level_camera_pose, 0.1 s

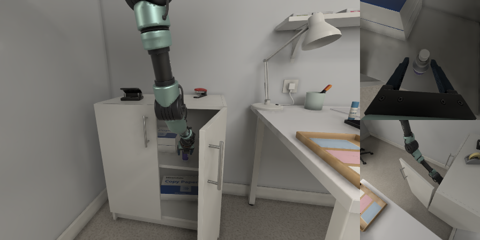R 23 463 910, -3 73 68, 100 0 5, 60. Camera 956, 0 27 96, 100 1 0
R506616477497573568600500505060

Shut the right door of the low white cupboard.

R506615476497573568600500505060
